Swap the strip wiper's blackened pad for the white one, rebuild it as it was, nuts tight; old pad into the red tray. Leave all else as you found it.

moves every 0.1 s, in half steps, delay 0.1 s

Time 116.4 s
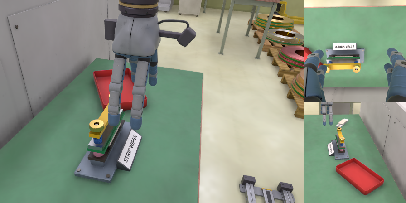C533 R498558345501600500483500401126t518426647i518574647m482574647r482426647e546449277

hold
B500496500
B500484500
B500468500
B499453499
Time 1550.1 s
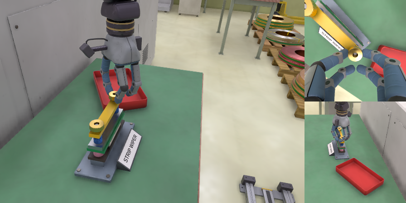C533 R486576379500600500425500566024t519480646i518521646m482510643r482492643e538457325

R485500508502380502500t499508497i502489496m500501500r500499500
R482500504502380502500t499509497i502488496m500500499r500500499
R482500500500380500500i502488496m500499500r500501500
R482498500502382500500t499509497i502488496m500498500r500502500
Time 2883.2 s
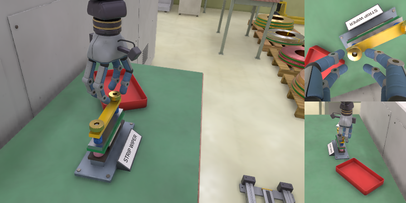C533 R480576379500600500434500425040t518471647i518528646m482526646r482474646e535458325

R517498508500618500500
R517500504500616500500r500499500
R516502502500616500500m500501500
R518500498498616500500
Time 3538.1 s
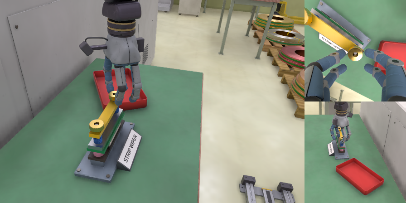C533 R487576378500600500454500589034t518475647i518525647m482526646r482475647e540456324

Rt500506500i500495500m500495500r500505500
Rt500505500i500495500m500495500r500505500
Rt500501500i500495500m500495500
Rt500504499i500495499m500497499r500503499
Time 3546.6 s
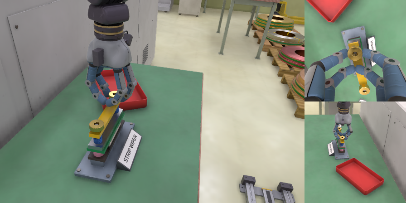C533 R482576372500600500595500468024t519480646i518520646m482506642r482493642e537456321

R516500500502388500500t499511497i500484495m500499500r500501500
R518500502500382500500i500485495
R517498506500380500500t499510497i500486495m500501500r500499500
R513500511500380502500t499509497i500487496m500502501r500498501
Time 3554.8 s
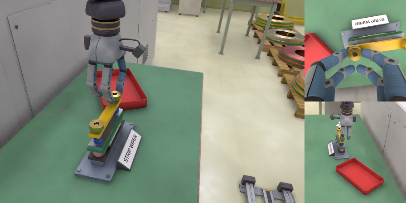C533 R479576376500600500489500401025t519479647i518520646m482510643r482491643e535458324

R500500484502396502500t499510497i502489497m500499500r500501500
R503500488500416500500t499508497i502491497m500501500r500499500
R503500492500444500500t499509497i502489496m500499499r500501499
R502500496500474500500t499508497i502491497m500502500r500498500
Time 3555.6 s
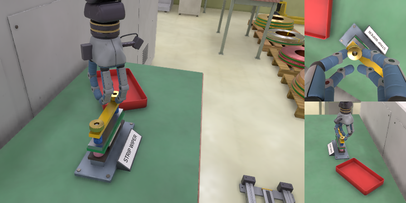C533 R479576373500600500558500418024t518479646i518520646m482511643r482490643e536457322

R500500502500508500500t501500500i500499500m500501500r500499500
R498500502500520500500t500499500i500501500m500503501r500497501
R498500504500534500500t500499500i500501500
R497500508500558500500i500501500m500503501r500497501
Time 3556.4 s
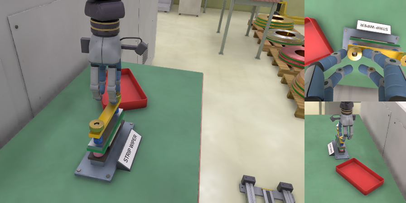C533 R479576376500600500489500401033t519475647i518524647m482515644r482486644e535458324

R508500515500616498500t500498500i500503500m500510502r500489502
R512500513498616498500m500506501
R514502513498616500500t500501500
R515500510500616500500r500498501
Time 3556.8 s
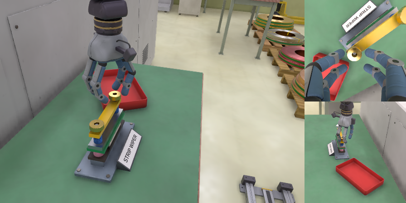C533 R481576380500600500415500448040t519471647i518528647m482527646r482473646e536458326

R517500506500616500500
R518500502500616500500
R518502498498616500500
R515500494498616500500
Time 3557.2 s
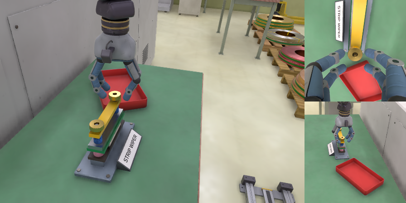C533 R484576380500600500403500526040t519472647i518528647m482527646r482472647e538457325

R515500490498616500500
R513500488500616500500
R511500487500616498500
R506500483498614498500
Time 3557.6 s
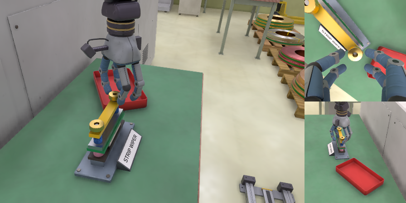C533 R487576378500600500453500588040t519472647i518528647m482527646r482472647e540456324

R504500481498616500500
R500500484500616500500
R498500482500616500500
R494500485498616500500
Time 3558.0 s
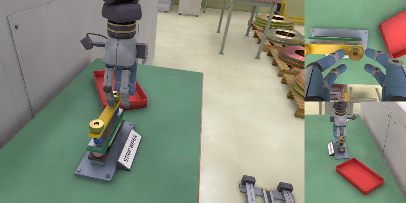C533 R487576374500600500531500595040t519472647i518528647m482527646r482472647e540455322

R490500485498616500500
R486502487498616500500
R485500490500616500500
R485500494500616500500
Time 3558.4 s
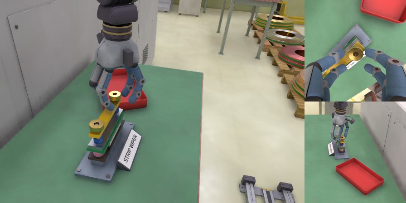C533 R485576372500600500586500552040t519472647i518528647m482527646r482472647e540455321

R484500498498616498500
R482500500498616500500
R482500504500616500500
R486500504500592500500
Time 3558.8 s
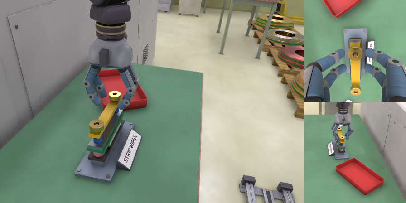C533 R482576372500600500593501464040t519472647i518528647m482527646r482472647e537456321

R492500503498548500500
R498500500
R502500500500502500500
hold
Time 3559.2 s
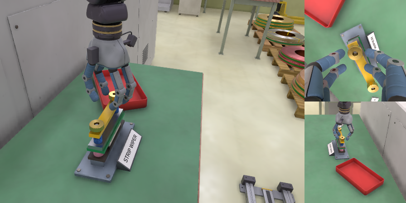C533 R481576372500600500583500444040t519472647i518528647m482527646r482472647e537456322

R500500500
hold
Rt500504500i500496500m500497501r500504500
Rt500506500i500494500m500496501r500506500
hold
Rt500506500i500494500m500494500r500506500
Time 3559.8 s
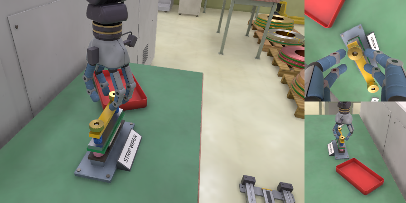C533 R481576372500600500583500444032t519476647i518524647m482525647r482476647e537456322

Rt500505500i500495500m500494500r500505500
Rt500504498i500494498m500493498r500506498
Rt500508497i500488496m500489496r500511496
Rt500512495i500483493m500486494r500515494
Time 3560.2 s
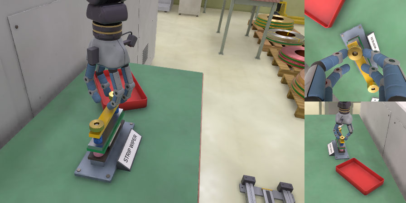C533 R481576372500600500583500444026t519479647i518522647m482519647r482481647e537456322

R500500500500494500500
R502500500500486500500t500513496i500482494m500492497r500509497
R504498498500470500500r500504499
R508498497500450500500
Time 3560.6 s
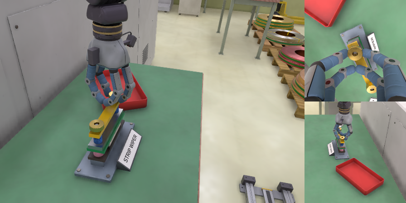C533 R481577372500600500587500450024t519480646i518520646m482507642r482494642e537456321

R512500497502424500500t499512496i500483494m500498499r500502499
R516500498502402500500t499510496i500486495m500500501r500499500
R516500500502388500500t499508497i500488496m500502501r500497501
R517500504500382500500t499507498i500490497m500504502r500496502
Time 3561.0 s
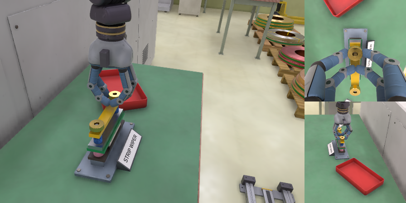C533 R483576371500600500600500494024t519480647i518520647m482507642r482494642e538455321

R517498506500380500500
R515498510500380500500
R512500513502382500500t500506499i500491498m500502501r500497501
R508500517502382502500t500505499m500502501
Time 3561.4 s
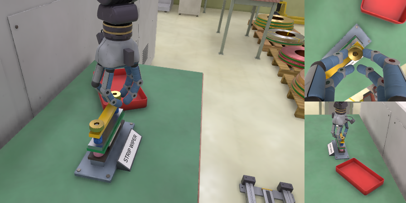C533 R487576373500600500565500576025t519480647i518521647m482511644r482490644e540455321

R506500515500382500500i500492498
R502500518500380500500t500504499i500493498m500503501r500497501
R498500518502380500500i500493498m500503501r500497501
R498500516502382500500t499503499i500495499m500504501r500496501
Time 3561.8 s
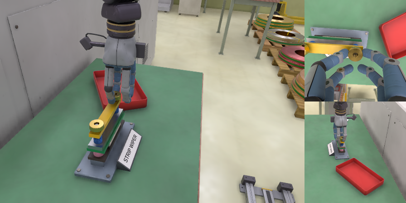C533 R487576376500600500487500599025t519480647i518521647m482513645r482487645e540456323

R492500515500382500500
R489500513500382500500t499502499i500496499m500503501r500497501
R487500512500382500500t500503498i500494498m500501500r500499500
R483500508502380502500t500505498i500493497m500499499r500502499
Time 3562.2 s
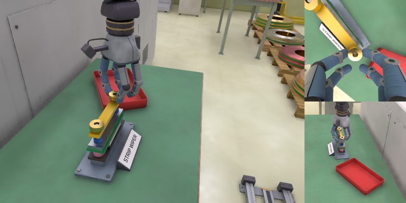C533 R486576379500600500425500566026t519479647i518521647m482516646r482484646e539457325

R482500504502380502500i500493498r500502499
R482500500502382500500t500507498i500490497m500495498r500505498
R482500498502382500500i500491498m500496499r500504499
R483500496500382500500t499509497i501490497m500495499r500505499
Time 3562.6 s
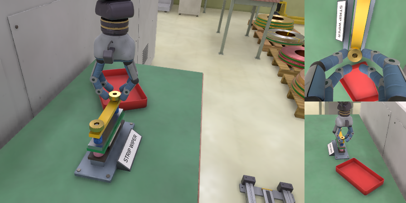C533 R483576380500600500401500490025t519479647i518520646m482515645r482486645e537458325

R485498490500382500500t499507498i501492498m500499500r500501500
R485500490502382500500t499508498i501491498m500499500r500501500
R490500485502380500500t499506498i501493498m500502501r500498501
R492500485500380502500i501494498
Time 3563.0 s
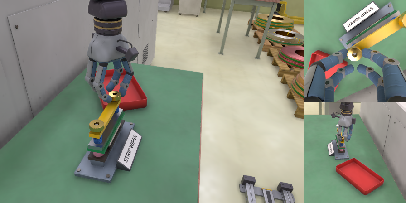C533 R480576378500600500449500414025t519479647i518520647m482511644r482489644e535458325

R496500482500382500500t499505498i501495498m500503501r500497501
R500500482500382500500m500503501r500497501
R502500482502394500500t500506498i501493498m500501500r500499500
R504500485500416502500i501493498
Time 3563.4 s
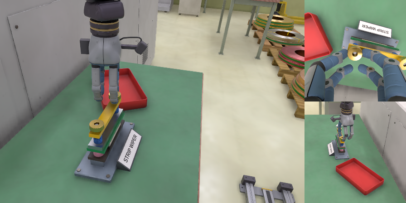C533 R479576375500600500528500404026t518479647i518521647m482514645r482486645e536457323

R503500492500444500500t500508498i501490498m500497499r500503499
R502500498500474500500t500510497i501489496m500495498r500505498
Ri501489496
Ri501488496
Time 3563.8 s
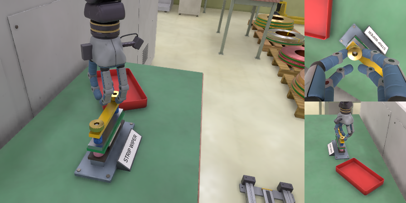C533 R480576373500600500558500418024t519480647i518520647m482512644r482488644e536457322

Ri501488496m500498499r500502499
R500498500500502500500t500505499i500494498m500499500r500501500
R500500500500508500500t500499500i500500501m500501500r500499500
R498500502500520500500i500501500m500502501r500498501
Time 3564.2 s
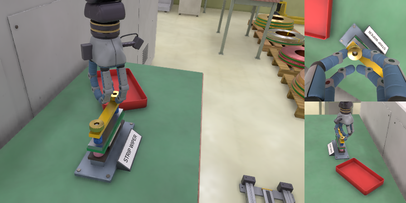C533 R479576373500600500556500417025t519479647i518520647m482509643r482492643e536457322

R498500504500536500500m500503501r500497501
R497500508500560500500t500500499i500501499
R497500512498588500500t500499500i500501500m500503500r500497500
R498500516498606500500t500496499i500505499m500506500r500494500
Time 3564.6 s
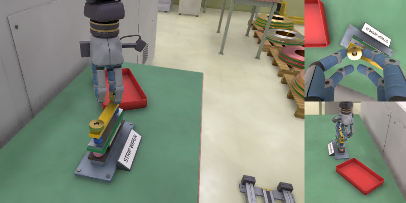C533 R479576375500600500528501404029t519477647i518522647m482511644r482489644e536457323

R502500518498614500500t500492500i500507500m500513502r500487502
R504500518500616498500t500494500i500506500m500513502r500486502
R508500515500616498500t500498500m500511502r500489502
R510502513500616500500i500501500r500493501
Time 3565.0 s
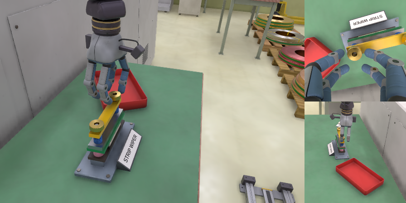C533 R480576378500600500443500418041t519471647i518528646m482524646r482476646e535458325

R514500513498616500500
R515500508498616500500m500502501r500498501
R517500504500616500500
R518500502500616500500
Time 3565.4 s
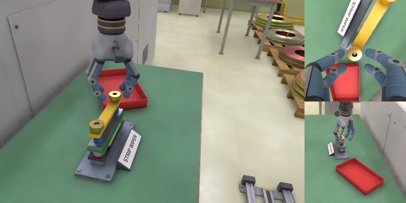C533 R482576380500600500403500476041t519471646i518528646m482527646r482472646e536458326

R518500500498616500500
R518500496498616500500
R515500490500616500500
R513500486500616500500
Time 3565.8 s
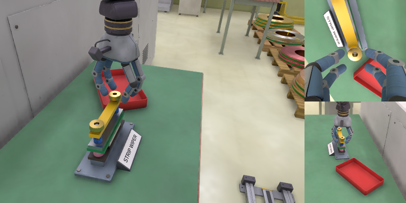C533 R486576379500600500422500562041t519471646i518528646m482528647r482472647e539457325

R509500487498616500500
R507502489498592500500
R503500494500548498500
hold
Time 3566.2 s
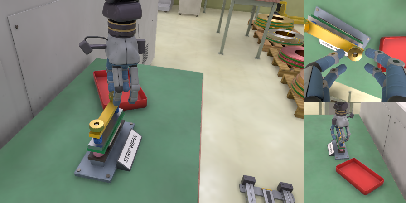C533 R488576377500600500472500596041t519471646i518528646m482528647r482472647e540456323

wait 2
Rt499503500i500497500m500496500r500504500
Rt499507500i500493500m500495500r500505500
Rt500510500i500490500m500495500r500505500
Rt500505500i500495500m500495500r500505500
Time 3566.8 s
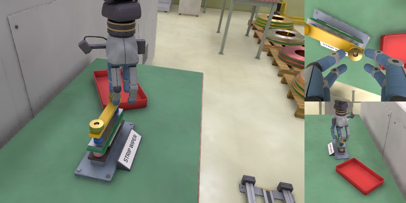C533 R488576377500600500472500596032t518476646i518524646m482525647r482475647e540456323

Rt500504500i500499500m500495500r500505500
Rt500502499i500496499m500497499r500503499
Rt500507498i500489497m500492497r500508497
Rt500511496i500483494m500487495r500513495
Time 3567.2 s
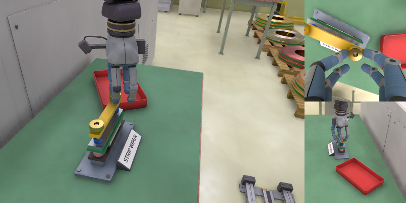C533 R487576377500600500472500596027t518479647i518522647m482520646r482480646e540456323

R500500500500496500500t500512496i500482494m500486495r500513495
R500500502500486500500t500513495i500481493r500510496
R498500504500468500500t500512496
R497500506500450500500r500503500
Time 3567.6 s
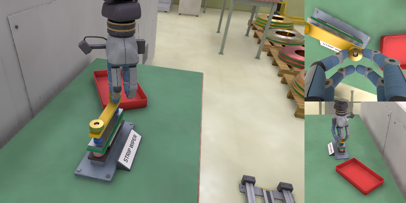C533 R487576377500600500466500594024t519481646i518521646m482507642r482493641e540456324

R495500509500428502500i500482494r500502500
R493500511500410502500
R489500511500400500500t499511496i500484494m500500501r500500501
R485500508502396500500t499510497i500485495m500501501r500499501
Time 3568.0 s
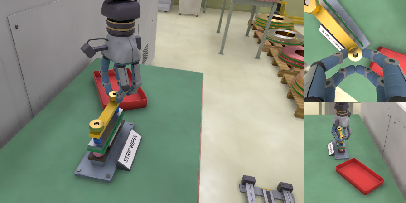C533 R486576379500600500423500564024t519481646i518521646m482507642r482493642e539457325

R485500508502394500500t499509497i500487496m500502501r500498501
R487498508502394500500t499508498i500489497m500503501r500497501
R484500504502394500500t499507498i501491498m500504501r500496501
R484498500502394502500i501492498m500504501r500496501
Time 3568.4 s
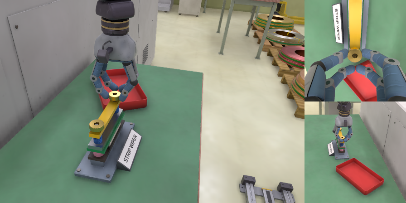C533 R483576380500600500400500497024t519480647i518520646m482509643r482491643e537458326

R483500496500394500500t499506498i501494498m500505501r500495501
R485500492500394500500t499505498i501494498m500505501r500495501
R485500492502394500500t499507498i501492498m500502501r500498501
R490500487502394502500t500510497i501488496m500496499r500504499
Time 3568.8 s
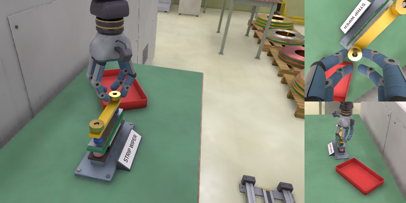C533 R481576379500600500422500437025t519479647i518520647m482514644r482486644e536458326

R492500485500396502500t500513496i501485495m500492498r500508498
R494500485500396500500t500514495i501483494m500490496r500509496
R498500484500394500500t499512496i501485495m500495498r500505498
R500500484502394500500t499510496i501487496m500501500r500499500
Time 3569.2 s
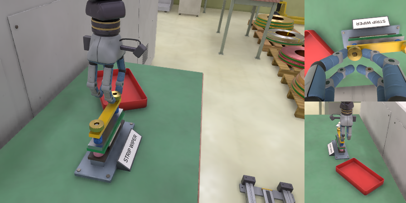C533 R479576376500600500493500400024t520480647i518520646m482507642r482493642e535458324

R500500484502404502500t498508497i501491497m500505502r500496502
R503500488500420500500t499507498i502492498m500506503r500494503
R503500492500446500500i502493498m500505502r500495502
R502500496500474500500t499509497i502491497m500501500r500498500
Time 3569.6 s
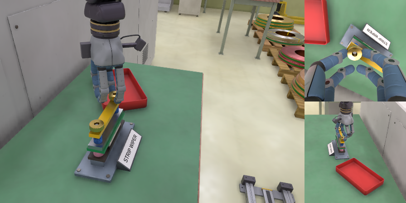C533 R479576373500600500553500415025t519479647i518520647m482512644r482489644e536457322

Rt500507498i502492498m500501500r500498500
Rt500506498i502494498m500502500r500498500
Rt500508497i502492497m500501500r500499500
R500500500500504500500t500504499i501496499m500499500r500501500
R500500500500508500500t499500500i500499500m500499500
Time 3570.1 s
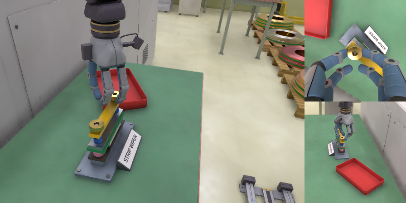C533 R480576373500600500558500418025t519479647i518520647m482514644r482486644e536457322

R498500502500520500500t500499500i500501500r500501500
R496500504500534500500m500501500r500499500
R497500508500560500500t500499500i500501500m500502500r500498500
R498500514498588500500i500501500r500497500
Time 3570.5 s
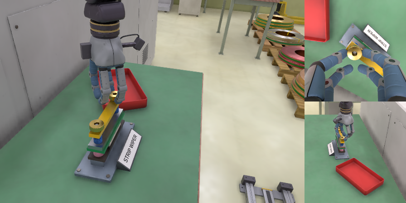C533 R479576374500600500542500409028t519477647i518522647m482513644r482487644e536457323

R500500516498608500500t500496500i500505500m500506501r500494501
R500500518498614498500t500493500i500507500m500511502r500489502
R504500516500616498500t500495499m500511502r500489502
R508502517500616500500t500498499m500509501r500491501
